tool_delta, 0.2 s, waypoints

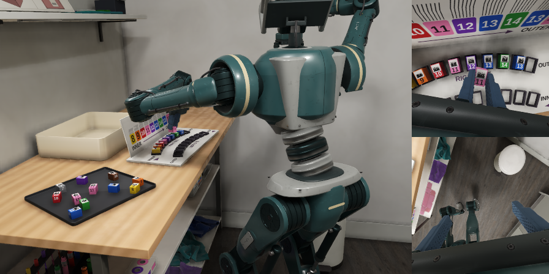R 350 179 1649, 0 100 0, 89 0 46, 110. L -154 412 1516, -25 94 21, 63 0 77, 19. Base. Camera 1314, -1 29 96, 100 4 0

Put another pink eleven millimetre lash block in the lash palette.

R500500500500500500500 L533610522498500504497 B500500500
